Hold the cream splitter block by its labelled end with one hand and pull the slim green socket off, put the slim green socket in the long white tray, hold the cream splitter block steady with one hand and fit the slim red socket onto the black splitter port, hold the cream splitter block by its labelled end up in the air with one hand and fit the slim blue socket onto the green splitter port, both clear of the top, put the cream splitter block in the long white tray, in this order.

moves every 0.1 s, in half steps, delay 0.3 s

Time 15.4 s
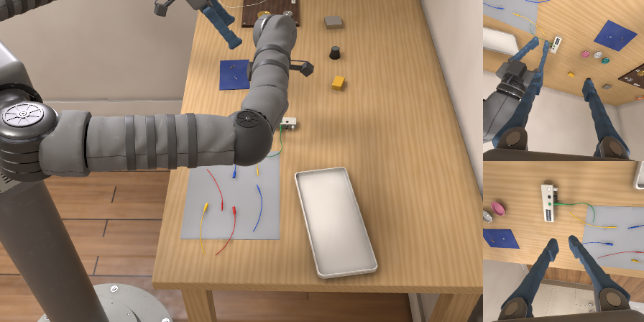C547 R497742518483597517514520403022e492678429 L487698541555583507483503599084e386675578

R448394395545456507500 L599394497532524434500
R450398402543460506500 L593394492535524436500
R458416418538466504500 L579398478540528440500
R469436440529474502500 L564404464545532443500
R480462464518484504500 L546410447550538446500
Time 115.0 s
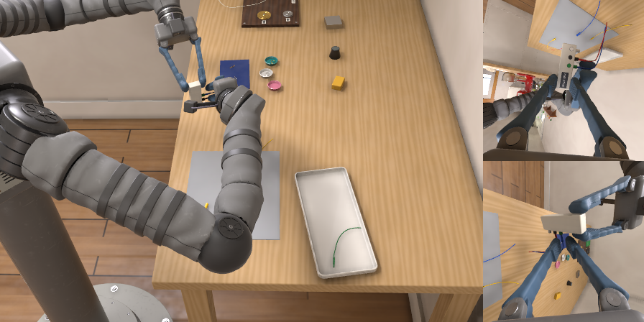C547 R470728521470549582483413546010e481695385 L460719515530549418594500534026e361706584

R585492437476528527540 L535516507534510483500
R612504435463544540540 L553524511549514473500
R635516436456556549540 L567530515563520468500
R644522437454566553540 L575532518572526467500
R645526439454572553540 L576532519575530470500
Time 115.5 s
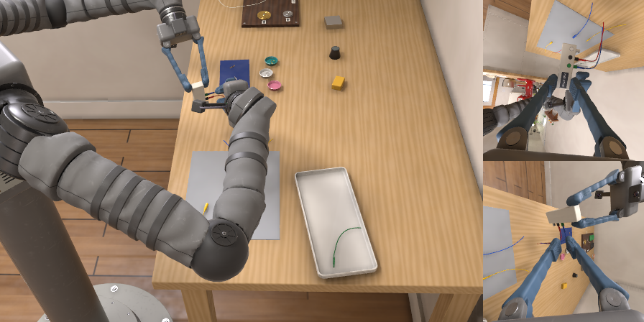C547 R476725514472551581490414551010e480689378 L462719515530553421594496533026e364704584

R638526441455576551540 L576532519574534474500
R612520451457580548540 L575532521576536478500
R582516463460584545540 L575532521575538483500
R547510479463588540523 L575532521575540488500
R523506490467590538500 L575532521575542493500
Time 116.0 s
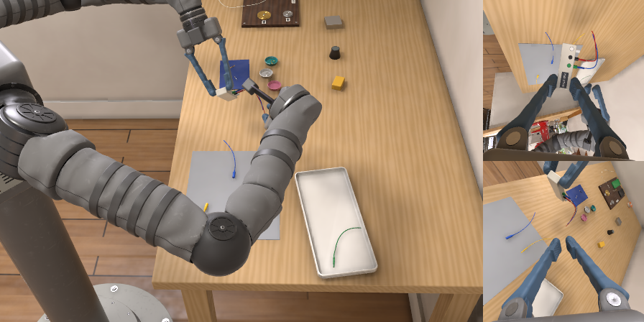C547 R508729499485569570551444566017e481683378 L478727519532580450593463501026e379688581

R508502496470592535500 L576532519572544498500
R505502497472594532500 L575532521572546503500
R502500497476596527500 L570534522569544509500
R502502497480598525500 L561538523564540509500
R502500497483600522500 L535554523549530508500
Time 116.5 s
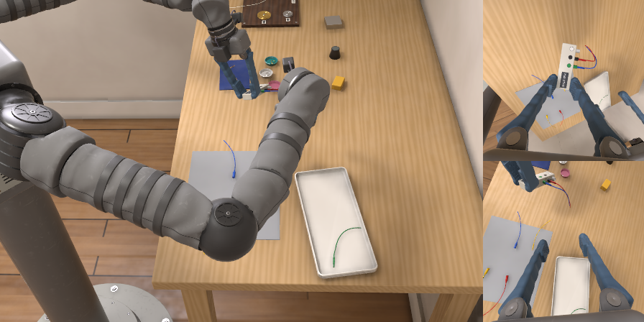C547 R519731493501584554595482526065e484680382 L494734523530595488582469452026e398671564

R502500497486598517500 L513572526533520506500
R502500497487592513500 L492592527
R502502497491582508500 L483600522
R501500498493560505500 L483594515
R500500500496538502500 L487582510
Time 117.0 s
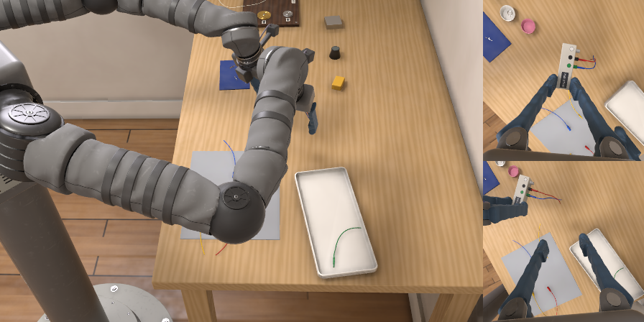C547 R520731493515592536593499464065e487680390 L505742528525595520567498426026e411669540

L492562504
L496544502
L499526502
L498516499500500500513
L500508500
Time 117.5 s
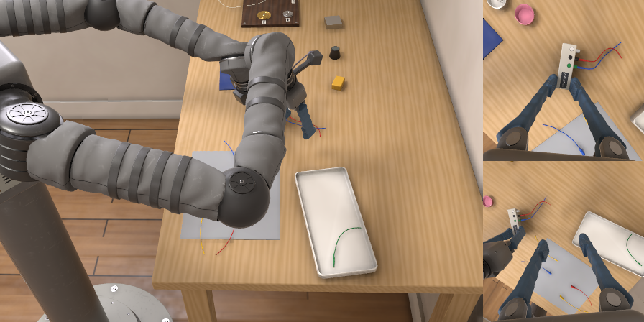C547 R520732492525595521565500424065e489680397 L502763532524594523565502424026e409680541

hold
hold
hold
hold
L500490500
